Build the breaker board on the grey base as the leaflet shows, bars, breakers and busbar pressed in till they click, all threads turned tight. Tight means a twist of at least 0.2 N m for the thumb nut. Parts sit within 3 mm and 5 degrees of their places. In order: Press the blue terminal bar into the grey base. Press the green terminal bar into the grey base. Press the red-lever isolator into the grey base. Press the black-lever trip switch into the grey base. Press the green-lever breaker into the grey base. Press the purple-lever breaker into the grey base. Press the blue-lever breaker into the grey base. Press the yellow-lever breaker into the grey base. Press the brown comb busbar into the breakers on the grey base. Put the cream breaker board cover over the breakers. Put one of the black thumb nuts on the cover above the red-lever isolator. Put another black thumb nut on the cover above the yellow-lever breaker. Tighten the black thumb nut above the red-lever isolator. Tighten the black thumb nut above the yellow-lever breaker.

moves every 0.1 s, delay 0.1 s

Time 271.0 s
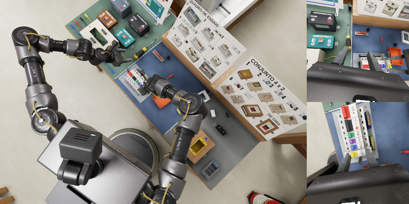C578 R483811340477594526575500566044e539711288 L462782380561571536551500414058e361707361

R500512500
R500511500
R500510499e499512499
R500511499e500515498
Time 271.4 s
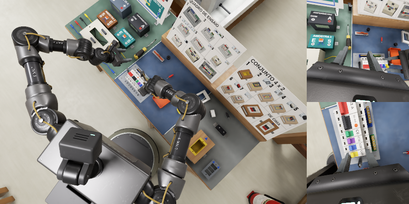C578 R483815340477594526575500566044e538715288 L462782380561571536551500414058e361707361

R500514499e501517497
Re500515498
hold
R500508499
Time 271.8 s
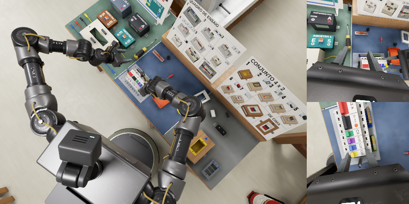C578 R483815340476593527575500566044e539717287 L462782379561570536551500414058e361707361

R500502499
R500499499
R500496499
hold
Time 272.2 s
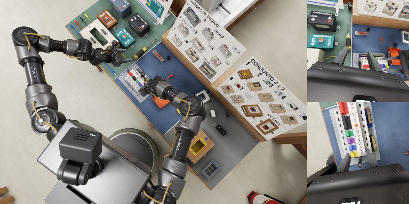C578 R483815340477593527575500566044e540717287 L462783380561571536551500414058e361707361

R500495499
hold
hold
R500496499499500500514
hold
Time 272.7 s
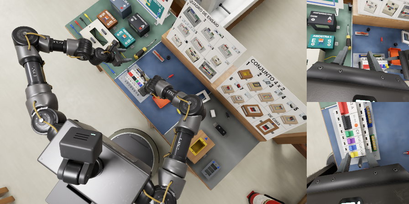C578 R483815340477594526575500566044e539717288 L462782380561571536551500414058e361707361

hold
hold
R501494499
R501482499
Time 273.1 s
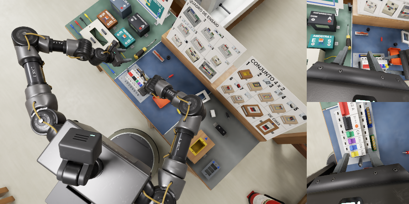C578 R483814340477594526575500566058e539716288 L462782380561570536551500414058e361707361

R505473498501501500500
R512473494502503500500
R524478490503506501500
R536484485504509501500
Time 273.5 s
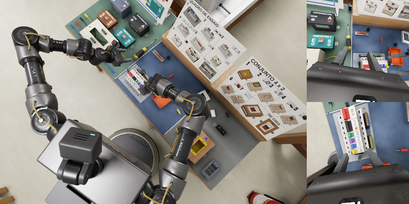C578 R486804339478593528577499564058e546708285 L461782380561570536551500414058e361707361

R546488482506512502500 L506502502500499501497
R550489480506513502500 L515507505499498502497
R552489479506513502500e548494464 L528513510499496502500
R552489479507513502500e546494461 L539520515498495503496
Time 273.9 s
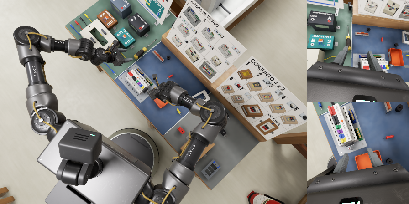C578 R501799333480591537585497552058e561706276 L464783381560571536552500414055e364707363

R552489479507514502500e543494459 L547524518498494503492
R552489479507514502500 L550525519498493504500
R553488479506514502500 L551524520498493504495
R552489479506514502500 L551523519498493503500
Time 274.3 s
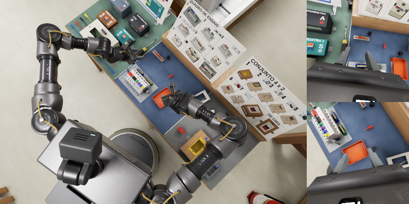C578 R522795324486586549594495535058e577704260 L481792388554575538558500419047e386711367

R553488478507514502500 L547525518498494503496
R552488478507513502500e529500444 L543527517498495503500
R552489478507513502500e525499444 L532529514499496502500
R552488479507514502500 L518531509
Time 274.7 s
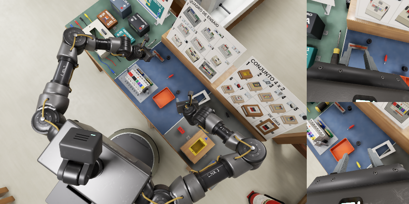C578 R545790315495580559599496514058e593704233 L502804396547579540565500424038e415719365

R552488479507514502500 L506529505
R552487479507514502500 L502525504
R550489479506513502500 L501518502
R548490480506512502500 L501510501
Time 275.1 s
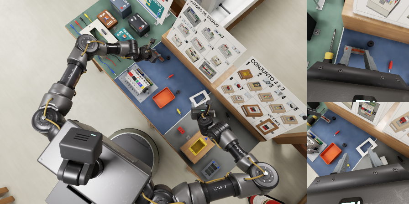C578 R563786307503575566600498497058e597705216 L505814398546579540566500425038e419725362

R536493485505509501500e503499466
R519496492503505500500e501498483
hold
hold
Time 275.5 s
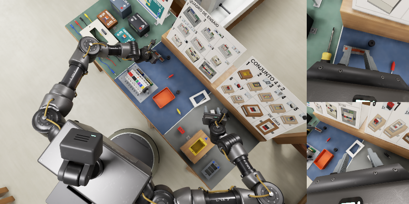C578 R578783301511571570599500485058e598705202 L506816397546579541566500425038e420727362

hold
hold
hold
hold
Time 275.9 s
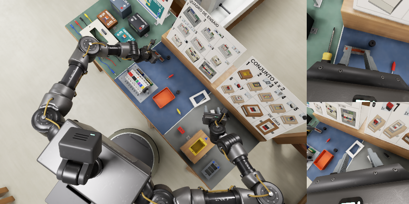C578 R578782301511571570599500484058e598705202 L505816398546579541566500425038e420727362

hold
hold
L502506501
L505512502
